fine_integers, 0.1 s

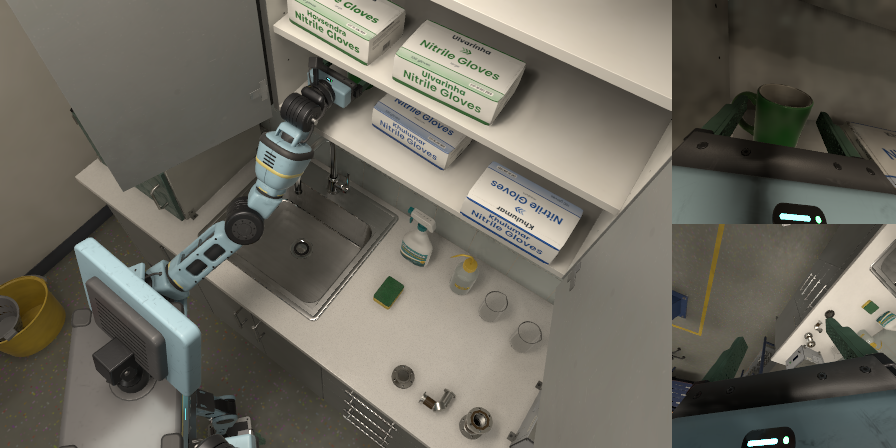R 295 -253 1524, 18 0 -98, 0 100 0, 110. L 600 612 1646, 73 69 -2, 69 -73 -1, 97. Camera 409 -354 2547, 7 50 -86, 99 -14 1
29491,-25263,152445,-9,29639,28,11000,59965,61190,164629,-17944,-7060,-17610,9700

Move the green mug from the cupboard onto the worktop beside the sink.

29475,-25276,152449,-7,29637,27,11000,60901,62017,164690,-17914,-7020,-17666,9700
